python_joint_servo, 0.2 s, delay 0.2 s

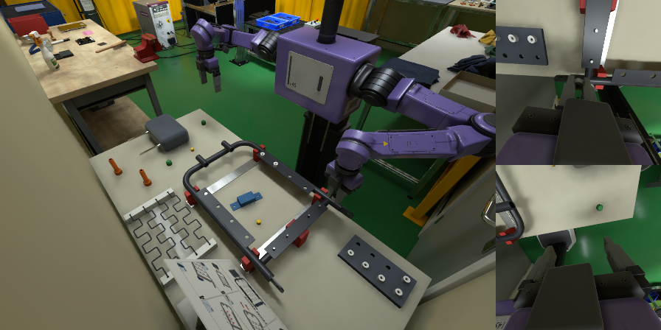R joints 150 96 50 134 -27 -138 94, 340 -350 253, 0 0 -100, 0 -100 0, 94. L joints 142 92 35 133 -59 -109 69, 362 340 143, 0 2 -100, -14 -99 -2, 17. Torso joints 755. Base. Camera 848 488 750, -45 -52 -73, -75 66 -2
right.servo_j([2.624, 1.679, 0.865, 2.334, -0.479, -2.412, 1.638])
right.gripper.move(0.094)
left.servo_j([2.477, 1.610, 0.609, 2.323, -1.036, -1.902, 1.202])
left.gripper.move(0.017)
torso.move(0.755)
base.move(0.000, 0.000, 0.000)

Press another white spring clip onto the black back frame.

right.servo_j([2.624, 1.680, 0.865, 2.333, -0.479, -2.411, 1.637])
left.servo_j([2.353, 1.027, 0.723, 2.382, -0.996, -1.436, 1.355])
left.gripper.move(0.000)
